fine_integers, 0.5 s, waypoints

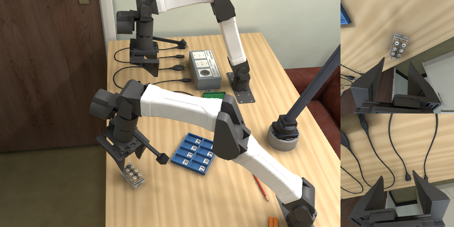R 399 -295 122, 7 2 -100, 4 100 2, 75. L 510 98 79, 18 -17 -97, 77 64 3, 62. Camera 484 747 869, -10 -73 -68, -99 12 1
39929,-29491,12232,553,30748,268,7500,50997,9850,7903,12433,26212,-1129,6200

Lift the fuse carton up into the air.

39928,-29491,12232,553,30748,267,7500,51274,8494,7068,12972,25818,-1161,6200
